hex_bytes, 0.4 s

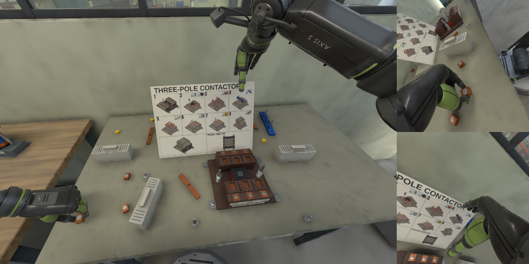R 135 211 467, 0 100 0, 9 0 100, 96, tips 15 -12 123, 21 106 124, 4 106 125, -13 107 122, -28 104 102. L -356 491 142, 0 100 1, -93 0 -37, 4, tips 15 -33 124, 16 -61 125, 7 -44 65, -10 -41 57, -21 -41 52. Base. Camera 536, 0 69 72, 100 0 0

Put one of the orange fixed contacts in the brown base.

7FF8088048008008000008008008008008008008008008008008008008008008007E331D61081380F8B7FFF8008008008008008008017F37EC7F47F67FB7FC7F47F7800800800
